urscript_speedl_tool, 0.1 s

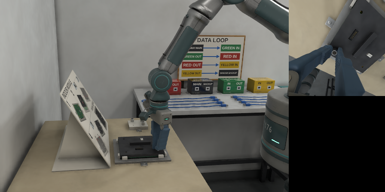R 54 458 974, -1 100 0, -42 0 91, 14. Base. Camera 498, 0 27 96, 100 -2 0

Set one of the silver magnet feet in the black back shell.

speedl(in_tool([0.000, 0.000, 0.000, 0.00, 0.00, 0.00]), a=5)
rq_move(186)
set_base([0.000, 0.000, 0.00])
